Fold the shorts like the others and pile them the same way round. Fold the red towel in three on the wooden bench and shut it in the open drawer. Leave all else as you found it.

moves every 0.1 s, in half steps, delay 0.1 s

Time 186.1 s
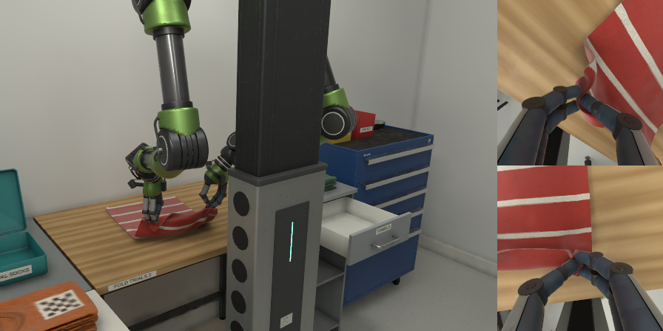C517 R474653620484597518583503556000t500490646i512503647m488504647e570571584 L429657591500600500525499597000t500508645i512493646m488494646e466575504

R477488529491502492500 L476492530493504495500
R474488531491502492500 L474492531492504493500
R475490533491500492500 L473492534492506493500
R473492534491500492500 L472494532492506493500
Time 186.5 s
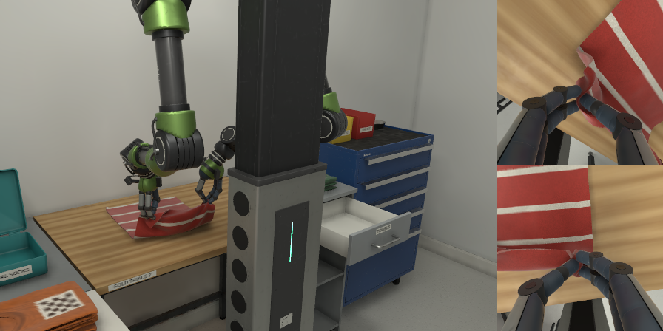C517 R470651625489599513583502555000t500490646i512503647m488504647e562574585 L425656596504600496528503596000t500508645i512493646m488494646e463577511

R473492534490502490500 L474496531492506493500
R471496535490502490500 L474496531494504494500
R473500534491502492500 L476498530494504494500
R473504534491500492500 L477502529494502494500
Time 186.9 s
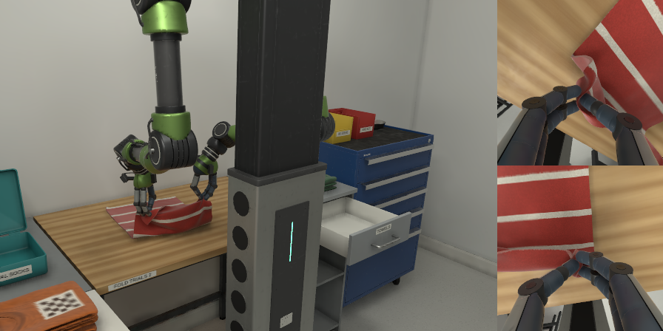C517 R465651631494600508584501555000t500490646i512503647m488504647e553577589 L421656601507599492531506595000t500508645i512493646m488494646e458579519

R475506533491500492500 L479506528494502494500
R476510534491500492500 L483510526495502496500
R477514536491500492500 L483512526495504496500
R477516536492500493500 L484514525495504496500
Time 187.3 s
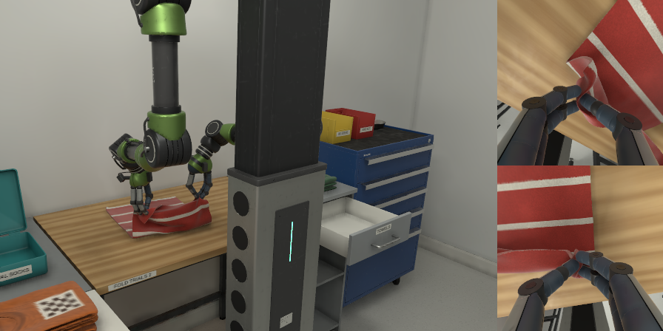C517 R461652636499600502584500555000t500490646i512503647m488504647e544579594 L417657606510599489532508594000t500508645i512493646m488494646e453580526

R479518535492500493500 L484514525495502496500
R478518533492500493500 L485516522495502496500
R479518532491500492500 L485516522495502496500
R480518530492500493500 L485516522495502496500
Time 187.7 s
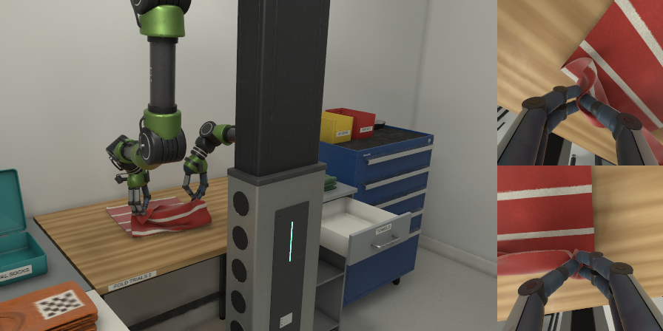C517 R457656642503600497584499555000t500490646i512503647m488504647e536580601 L415660610512598486534509594000t500508645i512493646m488494646e449580533

R482520529493500495500 L487516521495502496500
R483522526493500495500 L487516521
R483522526 L488518519498500497500
R484522525495500496500 L489518518
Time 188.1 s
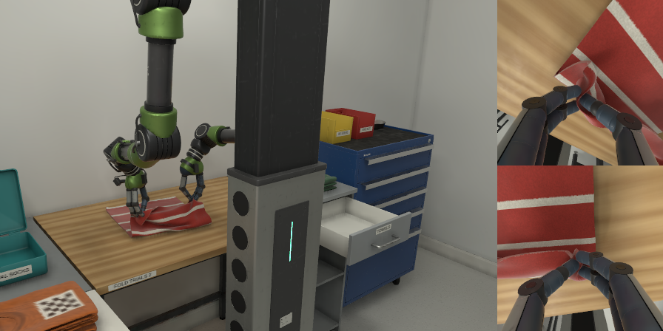C517 R454659646506600493584499555000t500490646i512503647m488504647e529579606 L412663613515598483535511593000t500508645i512493646m488494646e445579539

R486524524495500496500 L488518516499500498500
R485524522495500496500 L490518515497500499500
R487524521495500496500 L488518516496500498500
R489524520495500496500 L490520515
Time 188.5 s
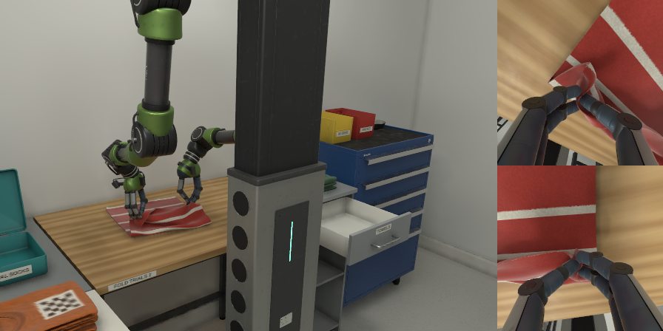C517 R451663650509599490584498555000t500490646i512503647m488504647e523578612 L410666616516597482535512593000t500508645i512493646m488494646e441578544

R489526520495500496500 L490520515
R488526519495500496500 L494520513499500498500
R488526516 L494518513499500498500
R492524514496500498500 L494518510497500499500
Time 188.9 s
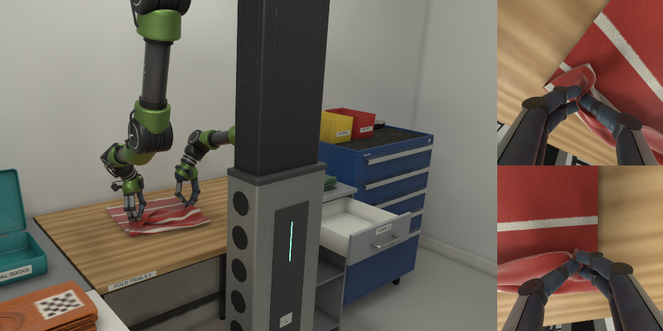C517 R449668654511599487583498555000t500490646i512503647m488504647e517577618 L409670619517597481535512593000t500508645i512493646m488494646e438577548

R492524514496500498500 L493518511497500499500
R492522514496500498500 L494518510
R494522513496500498500 L494518510499500498500
R494518510498500497500 L497514506
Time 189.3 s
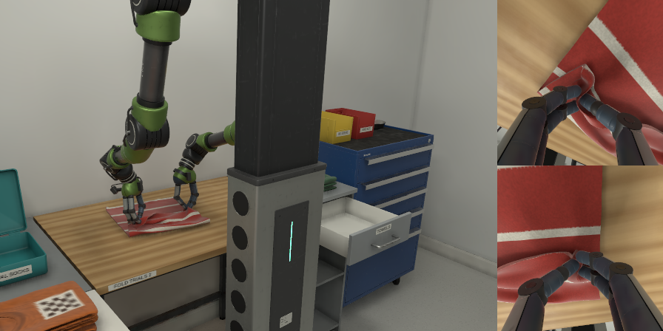C517 R448672656513598485583498555000t500490646i512503647m488504647e511574623 L408673621518596479535513593000t500508645i512493646m488494646e435575553

hold
hold
hold
hold
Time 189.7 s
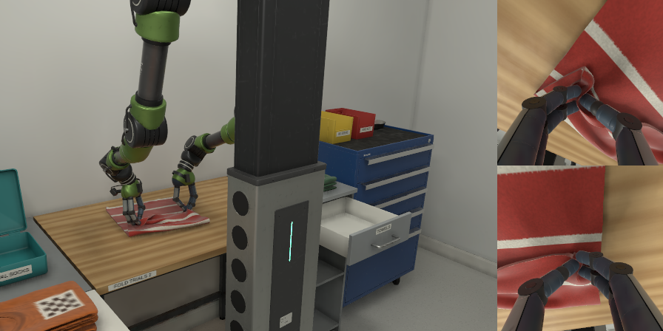C517 R447673657514598484583497555000t500490646i512503647m488504647e509573625 L407674621518596479535513593000t500508645i512493646m488494646e434575554

hold
hold
hold
R503498498
R503498498
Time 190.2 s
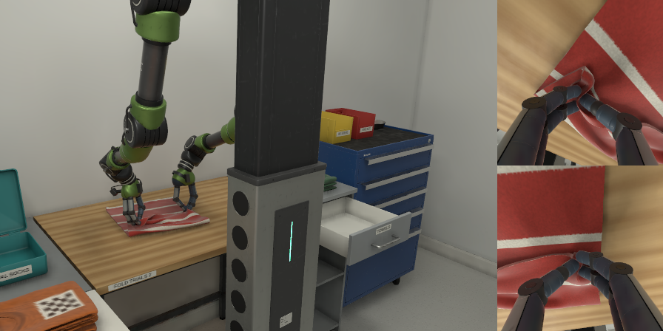C517 R447673657514598484583497555000t500490646i512503647m488504647e509573625 L407674621518596480535513593000t500508645i512493646m488494646e434575554

hold
hold
R502494499 L502494496
R502490496 L505486493
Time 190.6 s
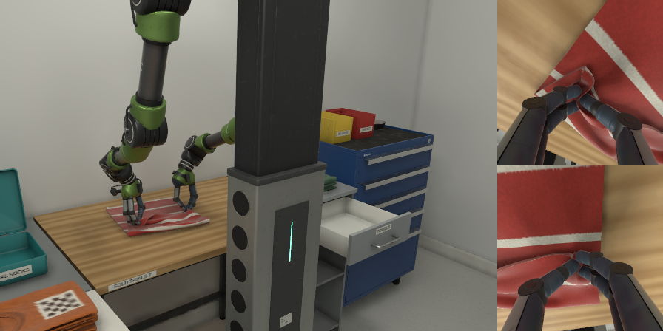C517 R448673657514598484583497555000t500490646i512503647m488504647e509573625 L407674621518596480535513593000t500508645i512493646m488494646e434575554

R504486495 L506478490
R504484495 L509474488
R504484495 L509474488
R503484494498502501500 L510474485
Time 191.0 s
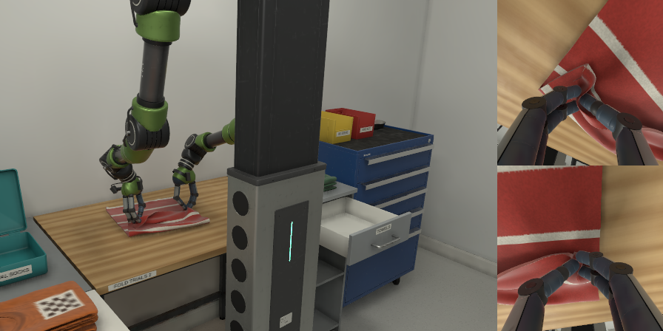C517 R448671656514598485583497555000t500490646i512503647m488504647e511574623 L409670620518596480535513593000t500508645i512493646m488494646e437576550

R505486493 L510476485
R505486493 L512478484
R505488493500500500500 L515482482497500499500
R505490493 L514484480
